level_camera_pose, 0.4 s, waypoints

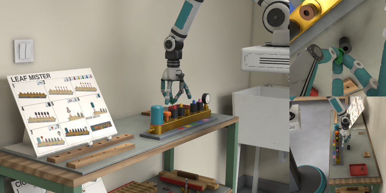R 132 320 1938, 0 100 0, -81 0 59, 8, tips 0 -10 146, 98 -32 141, 8 11 146, -7 10 147, -97 -32 141. Camera 441, 0 16 99, 100 -1 0
R533580735500600500419500559008t500500500i500500500m500500500r500500500l500500500

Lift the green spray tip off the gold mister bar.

R527592739500600500419500558000t500512493i495501503m494491494r507490493l508503504
